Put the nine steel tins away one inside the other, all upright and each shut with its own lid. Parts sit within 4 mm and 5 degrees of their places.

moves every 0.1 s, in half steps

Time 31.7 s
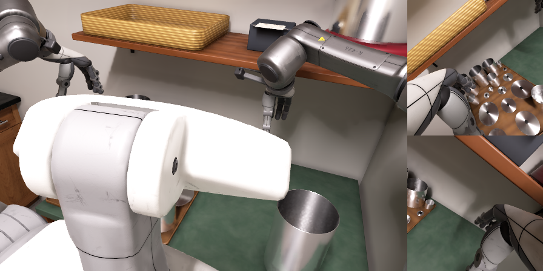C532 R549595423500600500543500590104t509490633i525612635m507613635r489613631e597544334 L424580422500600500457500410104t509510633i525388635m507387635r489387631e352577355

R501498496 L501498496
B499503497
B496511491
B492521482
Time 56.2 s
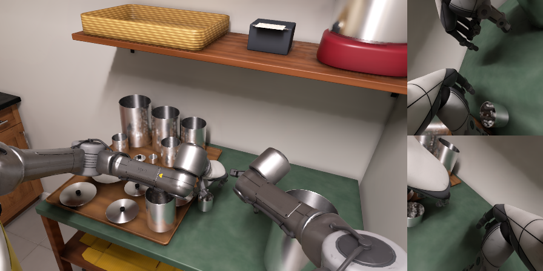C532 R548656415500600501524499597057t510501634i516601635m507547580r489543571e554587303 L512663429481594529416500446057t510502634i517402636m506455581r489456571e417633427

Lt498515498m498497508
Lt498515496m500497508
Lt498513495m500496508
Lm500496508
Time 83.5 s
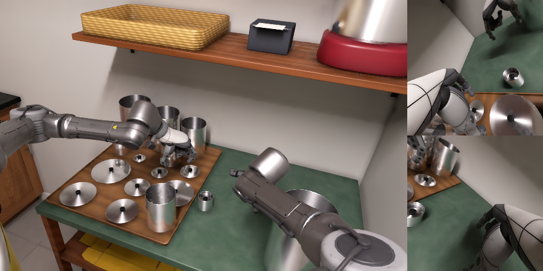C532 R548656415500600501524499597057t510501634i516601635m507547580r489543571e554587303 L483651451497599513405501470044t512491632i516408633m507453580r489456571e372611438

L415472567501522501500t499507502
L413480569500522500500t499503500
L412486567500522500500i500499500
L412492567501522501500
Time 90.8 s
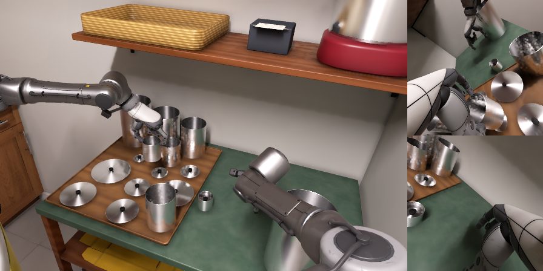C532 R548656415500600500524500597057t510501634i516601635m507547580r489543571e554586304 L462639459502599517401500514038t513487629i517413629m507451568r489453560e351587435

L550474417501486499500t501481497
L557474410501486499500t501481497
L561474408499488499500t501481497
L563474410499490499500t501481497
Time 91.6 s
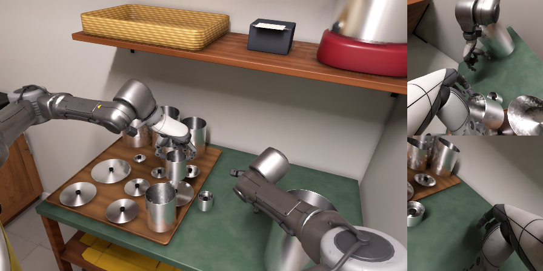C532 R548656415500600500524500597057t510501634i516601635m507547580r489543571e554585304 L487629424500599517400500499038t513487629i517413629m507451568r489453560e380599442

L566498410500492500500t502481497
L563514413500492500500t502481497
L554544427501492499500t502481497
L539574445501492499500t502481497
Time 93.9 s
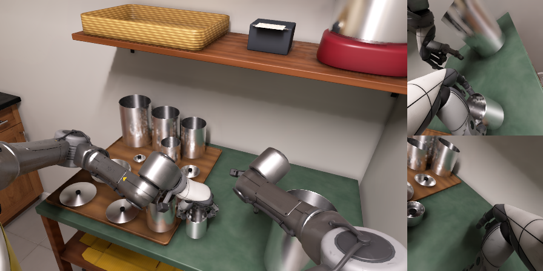C532 R548656415500600500524499597057t510501634i516601635m507547580r489543571e554585304 L503666402497598517401500485042t512489630i517411631m507451568r489453560e402629433

Lt499502503i500498504
Lt499505504i500494505m500501504r500502503
Lt499506502i500492503m500502507r500503507
Lt499505501m500502508r500503507
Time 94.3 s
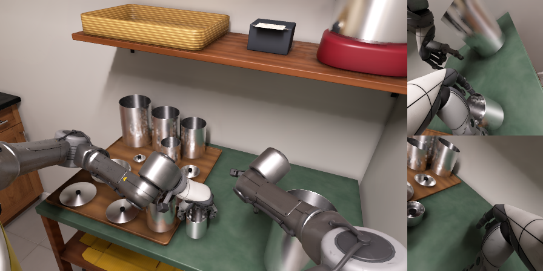C532 R548656415500600500524499597057t510501634i516601635m507547580r489543571e554585304 L503666402497598517401500485050t511495634i517403636m507453573r489456565e403629433

Lt500503500m500500507r500501506
Lm500500505r500500504
Lr500500503
Lm500500502
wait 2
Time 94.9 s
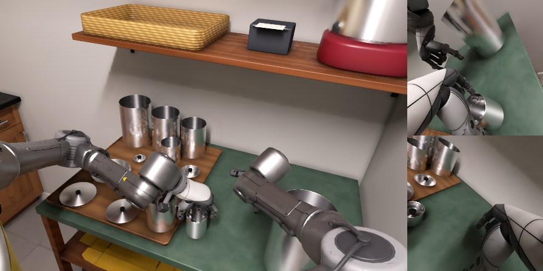C532 R548656415500600500524499597057t510501634i516601635m507547580r489543571e554585304 L503666402497598517401500485053t511497634i517402636m507453580r489456571e403629433

hold
hold
L499498499
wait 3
R496496499500494500500 L499480499t500503500i500497500
R490496499500486500500 L499458499
R487496499501478501500 L499436499
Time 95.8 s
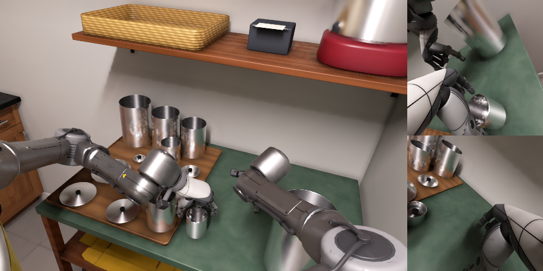C532 R547656415500600500520500598057t510501634i516601635m507547580r489543571e554585304 L503662402497598517401500485056t510499634i516400636m507453580r489456571e403627434

R484496498503470500500 L500424497
R480496500503466500500 L499408501
R477496500501464501500 L496402510499502501500
R477498500501464501500 L487420530497510500500e477434525
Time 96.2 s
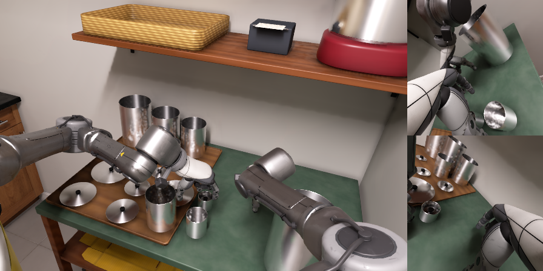C532 R543656416500600502496498600057t510501634i516601635m507547580r489543571e554583304 L502644403498598517401500485057t510500634i517399636m507453580r489456571e406617437

R479500501501462501500 L480446548494520500500e443442525
R479502501501462501500 L476472561492530500500
R476502501501462501500 L477486562490536499500
R480506500501462501500 L477494562489536497500
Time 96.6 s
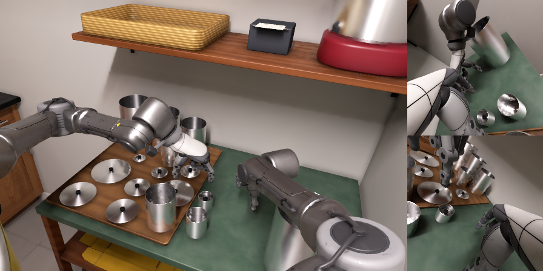C532 R539657417498600503470497595057t510501634i516601635m507547580r489543571e553584307 L498637415501599513400500505057t510500634i517399636m507453580r489456571e393606441

R482506498501462501500 L477496562489536497500
R482508498501462501500 L477500562489536497500
R483510500503464500500 L478502563489536497500
R483512500503464500500e477532534 L478508561489536497500
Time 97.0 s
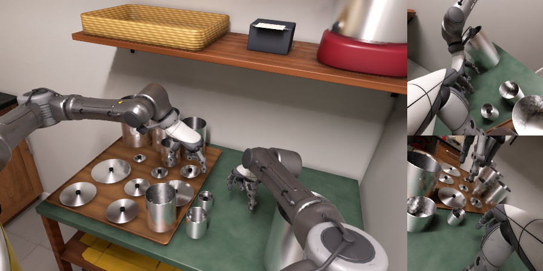C532 R535659417497600504445495584057t510501634i516601635m507547580r489543571e550592310 L494637428505600504405503531057t510500634i517399636m507453580r489456571e382600442

R484512498501462501500 L480518556489536497500
R484512498501462501500 L481542552493526499500
R484512498500462500500 L484568544496516501500
R484510501501464499500 L490588524
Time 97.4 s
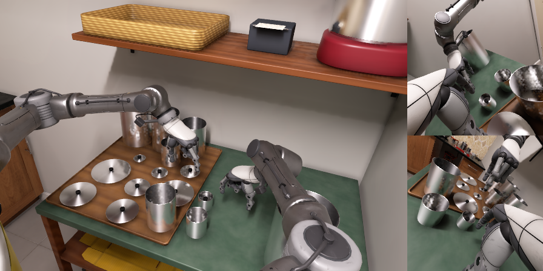C532 R532662418495600504425494565057t510501634i516601635m507547580r489543571e545597316 L490646439506600497413507548057t510500634i517399636m507453580r489456571e380603442

R483510503501466501500 L497598506500502500500
R476512504501474501500 L511586492
R469514508500484500500 L523564483
R472512508 L526536480
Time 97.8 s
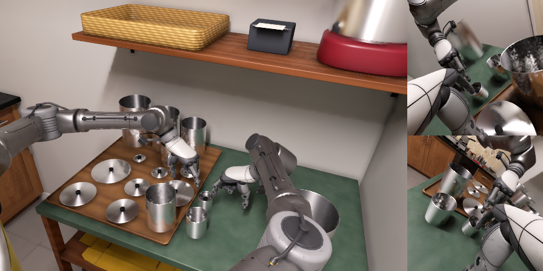C532 R527665420494600504413493550057t510501634i516601635m507547580r489543571e538600324 L492664439506600496413507549057t510500634i517399636m507453580r489456571e383613440

R476508507 L523518483
L514502489
hold
hold
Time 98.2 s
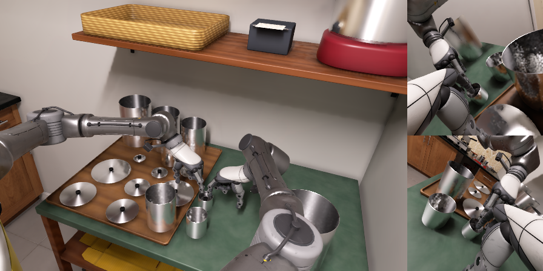C532 R524666421494600503413493549057t510501634i516601635m507547580r489543571e536601325 L495666437506600497413507549057t510500634i517399636m507453580r489456571e386615439

hold
R497506497 L500506497
R494514497500498500500 L503514497
R494518497e482504513 L503516497
